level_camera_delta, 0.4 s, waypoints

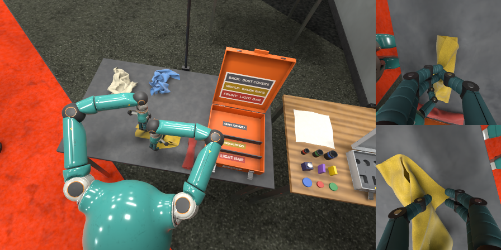R -124 1080 428, 1 100 0, -57 0 -82, 25, tips 0 -21 146, 12 21 147, -12 20 147. L -199 1012 501, -2 98 -20, 17 20 96, 0, tips 0 7 145, 12 1 145, -12 -3 147. Base. Camera 1124, 4 89 46, 100 -5 0

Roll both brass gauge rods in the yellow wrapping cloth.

R493521507500500500500t500500500i500500500m500501500 L500500500t500475485i500515491m500521488 B500500500
